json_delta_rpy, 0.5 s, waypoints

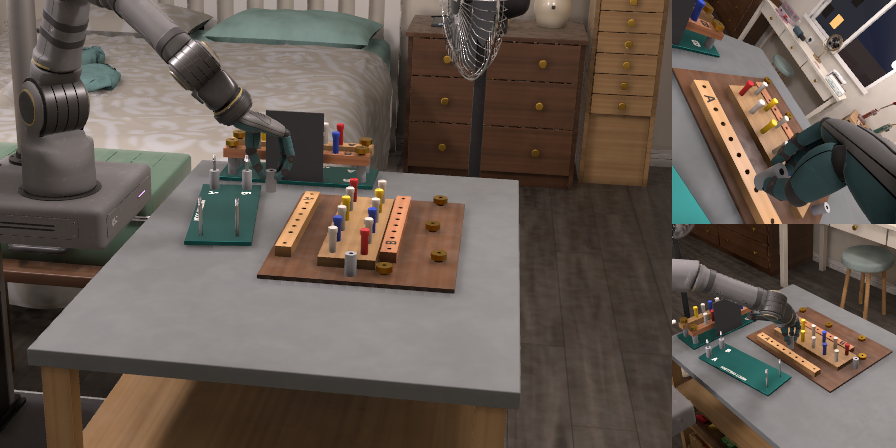R 487 -165 120, 7 2 -100, 93 35 7, 11, tips 13 27 104, 18 51 105, 3 49 106. Base. Camera 834 -1861 662, -13 93 -34, 99 15 2

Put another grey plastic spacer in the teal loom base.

{"arm": {"position": {"x": -54.5, "y": -9.3, "z": -5.2}, "rotation": {"roll": 0.3, "pitch": 0.5, "yaw": 8.0}, "grip": 0.00, "thumb": {"thumb_x": 0.0, "thumb_y": 6.0, "thumb_z": -2.0}, "index": {"index_x": -1.0, "index_y": -4.0, "index_z": -1.0}, "middle": {"middle_x": 0.2, "middle_y": -2.5, "middle_z": -0.9}}, "base": {"forward": 0.0, "left": -0.1, "turn_left": 0.0}}
